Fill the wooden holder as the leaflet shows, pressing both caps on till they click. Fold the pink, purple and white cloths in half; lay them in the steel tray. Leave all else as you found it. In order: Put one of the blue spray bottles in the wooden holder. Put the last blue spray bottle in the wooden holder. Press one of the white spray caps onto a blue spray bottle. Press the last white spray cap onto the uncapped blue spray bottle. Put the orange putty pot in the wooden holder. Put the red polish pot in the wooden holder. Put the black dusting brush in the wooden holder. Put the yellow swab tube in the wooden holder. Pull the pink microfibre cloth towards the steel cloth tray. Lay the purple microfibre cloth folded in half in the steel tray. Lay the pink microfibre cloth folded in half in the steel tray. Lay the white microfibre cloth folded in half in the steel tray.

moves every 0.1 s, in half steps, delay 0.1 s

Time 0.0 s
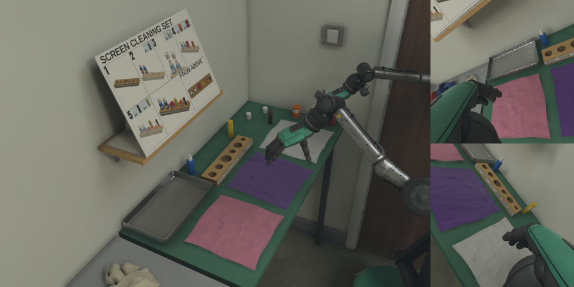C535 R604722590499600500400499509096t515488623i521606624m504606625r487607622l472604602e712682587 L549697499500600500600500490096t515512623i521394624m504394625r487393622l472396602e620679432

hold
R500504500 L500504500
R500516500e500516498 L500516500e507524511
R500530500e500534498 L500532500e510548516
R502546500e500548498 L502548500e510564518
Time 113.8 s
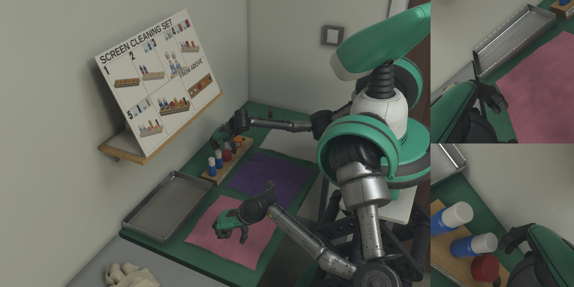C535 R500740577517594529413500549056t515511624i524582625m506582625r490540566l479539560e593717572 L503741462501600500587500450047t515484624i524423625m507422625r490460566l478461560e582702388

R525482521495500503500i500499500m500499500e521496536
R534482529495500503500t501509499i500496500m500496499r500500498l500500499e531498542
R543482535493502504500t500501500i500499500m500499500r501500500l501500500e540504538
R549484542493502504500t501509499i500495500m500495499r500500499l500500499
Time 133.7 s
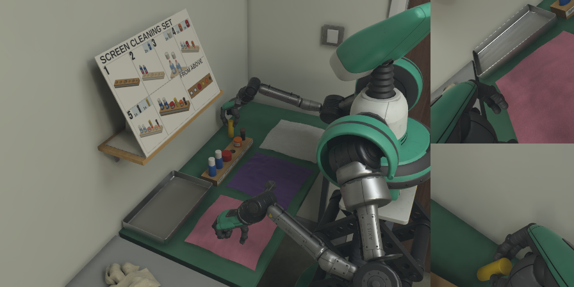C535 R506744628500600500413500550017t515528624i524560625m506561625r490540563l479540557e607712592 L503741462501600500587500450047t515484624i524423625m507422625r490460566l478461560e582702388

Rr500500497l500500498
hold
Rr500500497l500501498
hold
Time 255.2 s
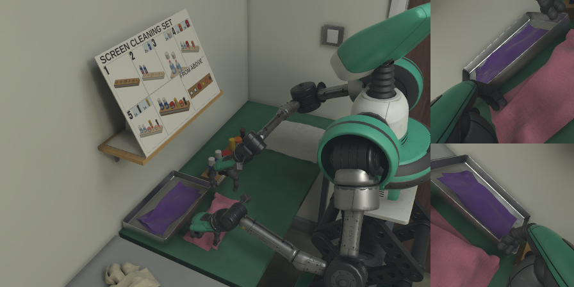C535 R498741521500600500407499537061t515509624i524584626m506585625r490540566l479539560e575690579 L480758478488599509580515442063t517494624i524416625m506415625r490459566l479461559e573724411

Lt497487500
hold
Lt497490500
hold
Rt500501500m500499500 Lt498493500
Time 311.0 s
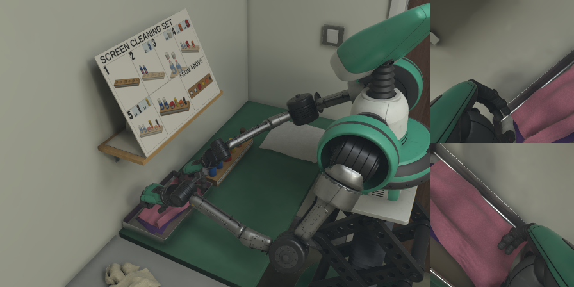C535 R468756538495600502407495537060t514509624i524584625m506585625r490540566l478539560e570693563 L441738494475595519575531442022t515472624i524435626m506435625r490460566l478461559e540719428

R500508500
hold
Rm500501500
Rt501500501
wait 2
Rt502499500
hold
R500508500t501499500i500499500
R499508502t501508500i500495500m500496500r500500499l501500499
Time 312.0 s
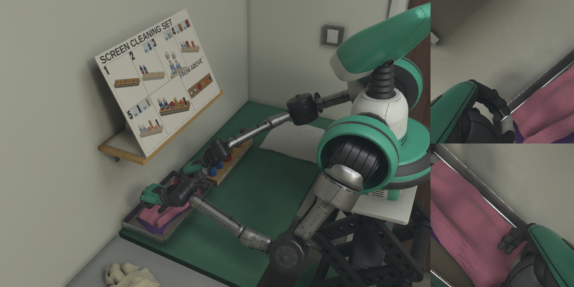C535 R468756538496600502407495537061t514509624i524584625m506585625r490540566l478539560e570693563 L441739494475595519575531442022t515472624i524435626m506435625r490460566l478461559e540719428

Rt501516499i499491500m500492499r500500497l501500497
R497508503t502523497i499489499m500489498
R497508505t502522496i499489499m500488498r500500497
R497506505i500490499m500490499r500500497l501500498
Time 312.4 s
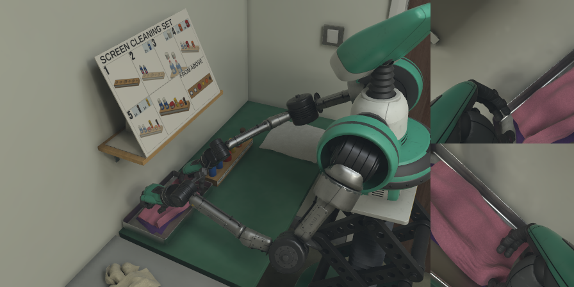C535 R467757538495600502407495537030t516529622i523574625m506574623r490540563l479539557e570693562 L441739494476595519575531442022t515472624i524435626m506435625r490460566l478461559e540719428

R497506505t500505499i500494499m500494500r500500498l500500498
Rt499495502i501500500m500501501r500500501l501500500
R499504504t499488503i500504501m500505502l500500502
R497504505t499486503i501506502m500506502r500500502l500499503
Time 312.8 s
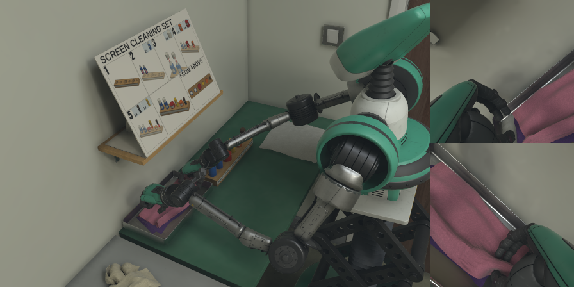C535 R467757539495600502407495537025t516529623i523569624m506570624r490540562l479539556e570692562 L441738494475595519575531442022t515472624i524435626m506435625r490460566l478461559e540719428

R495506505t499492502i500504502m500503502r500500502l500500502
R497506505t499495501r500500502l500500502
R499508504i500501500m500501501r500500502
Rt499497500
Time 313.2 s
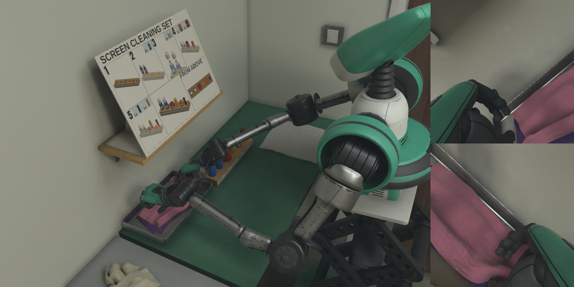C535 R466756539495600502407494537035t515522624i523572626m506572625r490540565l479539559e569692561 L441738494475595519575531442022t515472624i524435626m506435625r490460566l478461559e540719428

R500506502i501502500
R500500502
R500490502
R500474500
R499460494t500501500i500499500
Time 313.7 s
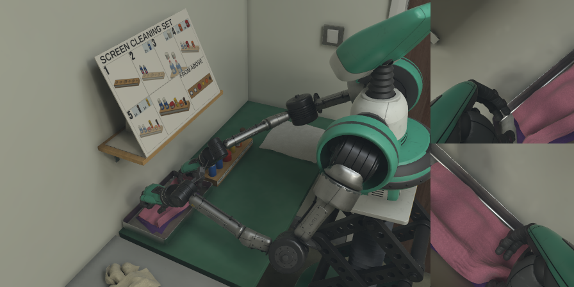C535 R466755540495600502407495537039t515520624i524574626m506573626r490540565l479539559e569691562 L441739494476595519575531442022t515472624i524435626m506435625r490460566l478461559e540720428

R498454492m500499500e493472514
R500454490e491466512
R500456490
R500466490
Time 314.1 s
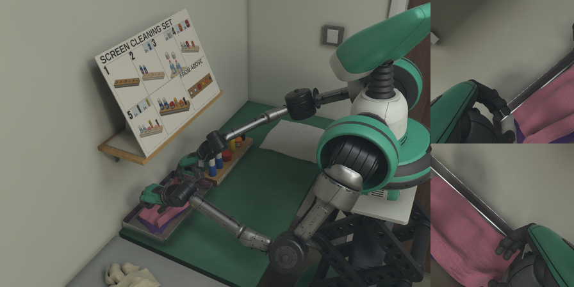C535 R466747538495600502407495537037t515521624i524573626m506573626r490540565l479539559e568687564 L441739494476595519575531442022t515472624i524435626m506435625r490460566l478461559e540719428

hold
R500494498
hold
hold
R503494497t500495500i500505500m500505500 L502498500500500498500t500505500i500495500m500495500
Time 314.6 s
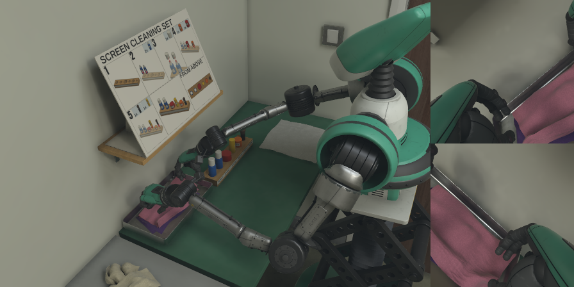C535 R466743537495600502407495537037t515521624i524573626m506573626r490540565l479539559e567685565 L441739494476595519575531442022t515472624i524435626m506435625r490460566l478461559e540719428

R505488495t500490500i500510500m500511500 L505496497t500511500i500489500m500489500
R506482492t500485500i500515500m500515500 L505494497497500497500t500512500i500487500m500487500
R510482491t500483500i500517500m500517500 L507496496t500509500i500491500m500491500
R512480491498500499500t500482500i500518500m500517500 L507494496497500497500
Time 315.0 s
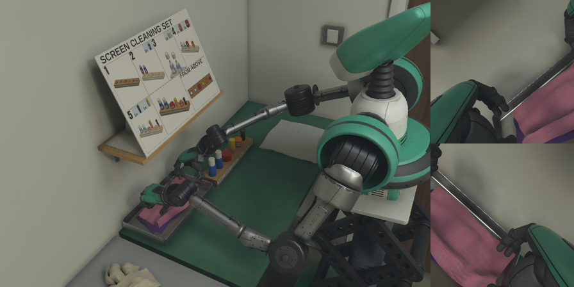C535 R467740536495600502407495537060t515509624i524585626m506585626r490540565l479539559e568684566 L441738494477596518576529441044t515482624i524423626m506424625r490460566l478461559e539719428

R514482490 L509494496497500495500
R518482488 L509492496497500495500
R522484487500500498500 L511494493495500495500
R527486485 L513496493495500495500
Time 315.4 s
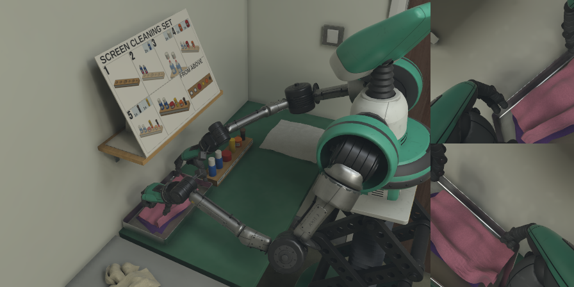C535 R470737534496600501407496537090t515494624i524600626m506599626r490540565l479539559e568684569 L443737493480597516576525441049t515485624i524421626m507421625r490460566l478461559e539718427

R535490483500502498500 L515496492495500495500
R543492484e510498526 L517498492497500495500
R550492484499502496500 L517498492497500495500
R556490485499502496500 L519498492
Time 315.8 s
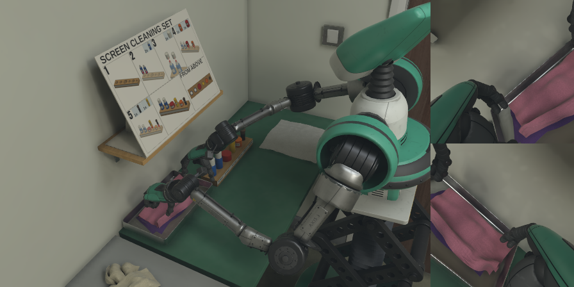C535 R476735531497600501408497538091t515494624i524600626m506599626r490540565l479539559e570684573 L446736491483598513577521440049t515485624i524421626m507421625r490460566l478461559e539718425

R562494485499502496500 L520498489497500497500
R563494489499502496500 L522500489497500497500
R560496494499502496500 L524498488497500495500
R558498501 L526500490497500495500
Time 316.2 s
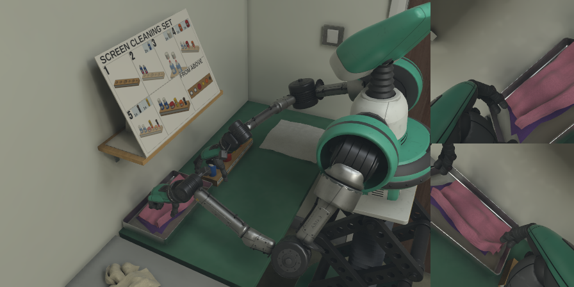C535 R490733528499600500408499540091t515494624i524600626m506599626r490540565l479539559e574686581 L451736489486598511578517440049t515485624i524421626m507421625r490460566l478461559e542718422

R555500507500502498500e520502532 L526500490497500495500
R556504518500504498500 L528500489497500497500
R557504525 L528498487497500497500
R562506537500504498500 L528498489497500495500
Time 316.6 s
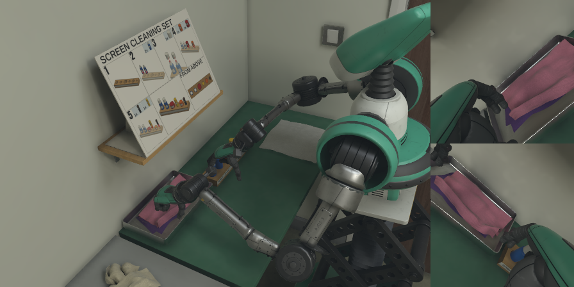C535 R502734530499600500409499542091t515494624i524600626m506599626r490540565l479539559e580687588 L457736487489599509578514439049t515485624i524421626m507421625r490460566l478461559e544718419

R564508544 L528500489497500495500
R566512552500504500500e556500555 L529500491495500495500
R567514556 L527500492495500495500
R568514560501502498500 L527502494
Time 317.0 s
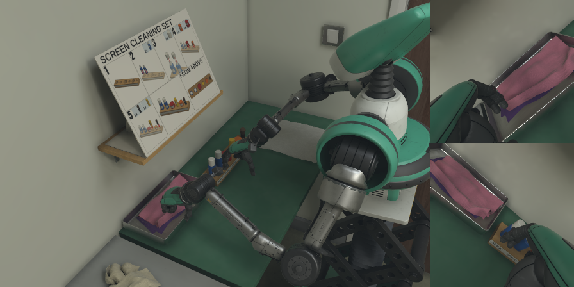C535 R515736540499600500410499544091t515494624i524600626m506599626r490540565l479539559e592688600 L462736484492600506579510439049t515485624i524421626m507421625r490460566l478461559e547718416

R568514562501502498500 L529504493497500495500
R564512563500504500500 L530504495
R561514559500504500500e576488542 L530504497497500495500
R558514556e572484536 L531504499497500495500
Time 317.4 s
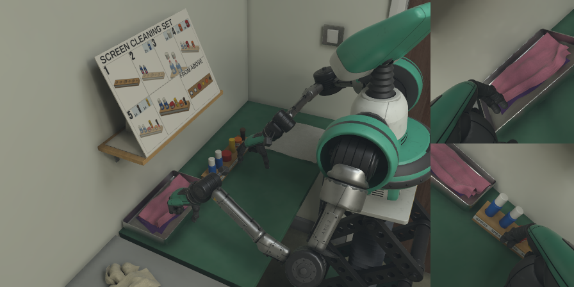C535 R529739552499600500411499546091t515494624i524600626m506599626r490540565l479539559e608687609 L468737483495600504579506439049t515485624i524421626m507421625r490460566l478461559e550718414

R554512553500502498500e571484530 L528504497497500495500
R551514552500502498500e570486525 L526506498497500497500
R548512548 L524504498497500497500
R546512547500502500500 L523504501497500497500
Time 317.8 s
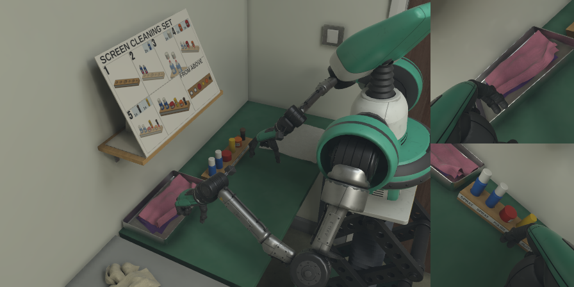C535 R538741562500600500412500547091t515494624i524600626m506599626r490540565l479539559e619685614 L474738483498600502579503439049t515485624i524421626m507421625r490460566l478461559e552719413

R546510547 L523504501
R544512545 L523504501
R541512544502502500500 L521504501
R538512540 L519504502
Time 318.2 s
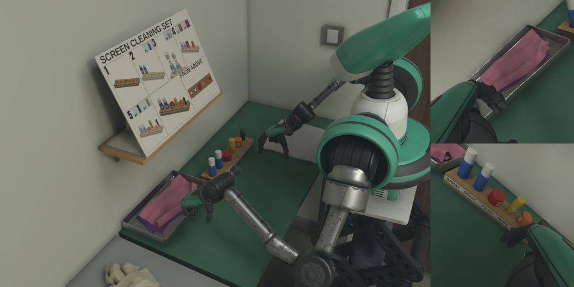C535 R549744573499600499412500548091t515494624i524600626m506599626r490540565l479539559e637680617 L479739483500600501579501439049t515485624i524421626m507421625r490460566l478461559e555719411

R536510539 L517504502
R532510538 L517504502
R531510536500502500500 L515504505
R528510532 L515502505
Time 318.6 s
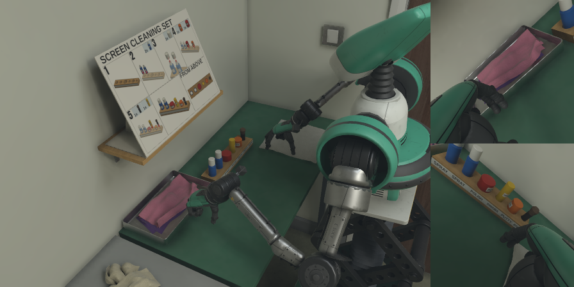C535 R556746581500600500413500548091t515494624i524600626m506599626r490540565l479539559e647676617 L483740483500600500579501439049t515485624i524421626m507421625r490460566l478461559e557720411

R525508529 L513502503
R521508528 L511504502
R520506524 L509504502
R518506523500502500500 L509502504
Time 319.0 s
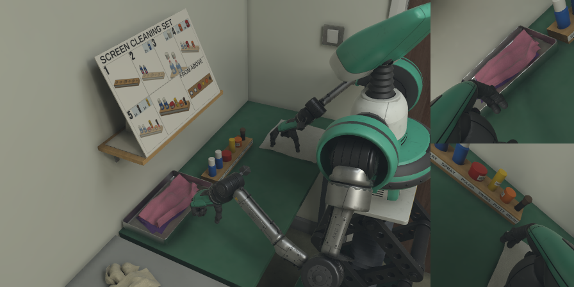C535 R561748587500600500413500549091t515494624i524600626m506599626r490540565l479539559e654673616 L485741484500600501579501439049t515485624i524421626m507421625r490460566l478461559e559720410

R514504517 L509500502
R509502510
R503500505 L502500500
hold
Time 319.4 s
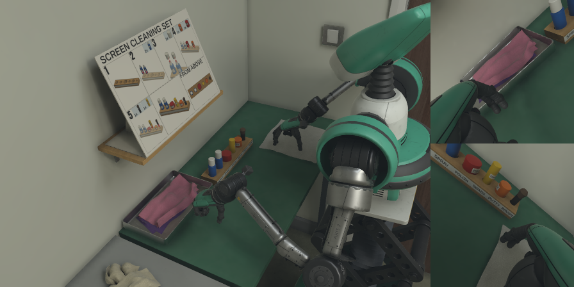C535 R563749590499600500413500550091t515494624i524600626m506599626r490540565l479539559e657672615 L487741484500600501579501439049t515485624i524421626m507421625r490460566l478461559e559720410

hold
R501510504
R504520507500500498500 L500500500
R507530511
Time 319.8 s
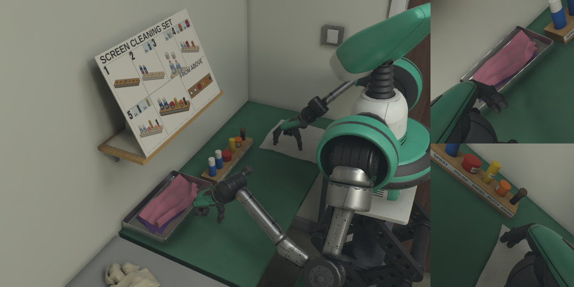C535 R563750590500600500413500550091t515494624i524600626m506599626r490540565l479539559e657672615 L487741484500600501579501439049t515485624i524421626m507421625r490460566l478461559e559720410

R509530510
R506528509
R503520505
R502512501
